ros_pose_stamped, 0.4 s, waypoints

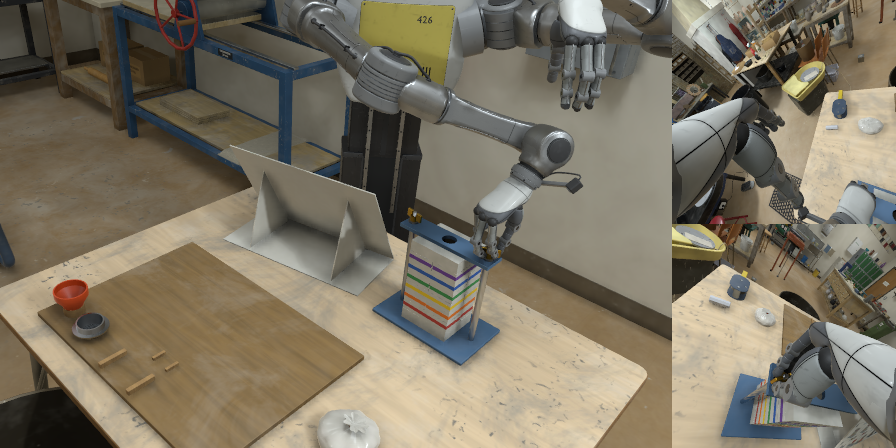R 559 168 253, 0 0 -100, 48 -87 0, 12, tips 16 32 133, 24 52 133, 8 68 138, -11 47 60. L 621 195 619, 0 0 -100, -100 0 0, 104, tips 9 10 133, 25 -112 135, 6 -113 135, -11 -113 131. Base. Camera 1613 -204 953, -85 4 -52, 2 100 6
right_pose: {position: {x: 0.5586, y: 0.1681, z: 0.2527}, orientation: {x: 0.968, y: 0.250, z: 0.001, w: 0.001}}
right_gripper: {position: 0.0116}
right_thumb: {thumb_x: 0.0156, thumb_y: 0.0321, thumb_z: 0.1333}
right_index: {index_x: 0.0244, index_y: 0.0520, index_z: 0.1326}
right_middle: {middle_x: 0.0078, middle_y: 0.0678, middle_z: 0.1378}
right_ring: {ring_x: -0.0108, ring_y: 0.0469, ring_z: 0.0603}
left_pose: {position: {x: 0.6214, y: 0.1955, z: 0.6193}, orientation: {x: 0.707, y: -0.707, z: -0.001, w: 0.001}}
left_gripper: {position: 0.1037}
left_thumb: {thumb_x: 0.0088, thumb_y: 0.0100, thumb_z: 0.1331}
left_index: {index_x: 0.0249, index_y: -0.1125, index_z: 0.1348}
left_middle: {middle_x: 0.0065, middle_y: -0.1126, middle_z: 0.1353}
left_ring: {ring_x: -0.0113, ring_y: -0.1133, ring_z: 0.1313}
base: {forward: 0.0000, left: 0.0000, turn_left: 0.000}

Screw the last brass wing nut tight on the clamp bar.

right_pose: {position: {x: 0.5590, y: 0.1642, z: 0.2616}, orientation: {x: 0.969, y: 0.248, z: 0.000, w: -0.001}}
right_gripper: {position: 0.0406}
right_thumb: {thumb_x: 0.0140, thumb_y: 0.0223, thumb_z: 0.1341}
right_index: {index_x: 0.0259, index_y: 0.0778, index_z: 0.1346}
right_middle: {middle_x: 0.0067, middle_y: 0.0786, middle_z: 0.1353}
right_ring: {ring_x: -0.0107, ring_y: 0.0434, ring_z: 0.0691}
left_pose: {position: {x: 0.6212, y: 0.1953, z: 0.6194}, orientation: {x: 0.707, y: -0.707, z: 0.000, w: 0.001}}
base: {forward: 0.0000, left: -0.0001, turn_left: 0.000}
